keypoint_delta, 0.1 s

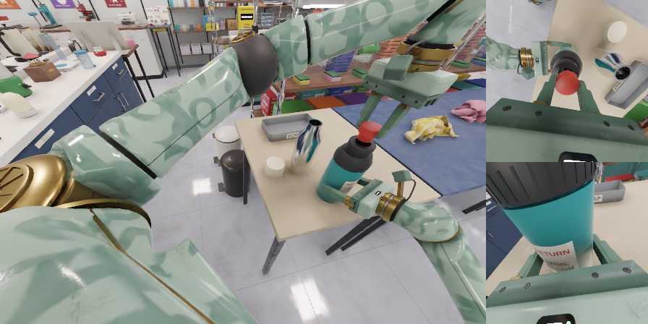R 289 403 304, -50 32 80, 85 0 53, 85. L 288 206 307, 0 100 0, -39 0 92, 40. Base. Camera 469, 0 72 69, 100 0 0

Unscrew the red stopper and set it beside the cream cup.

R500500500508500505491500495 L479478513510499492489499506 B500500500
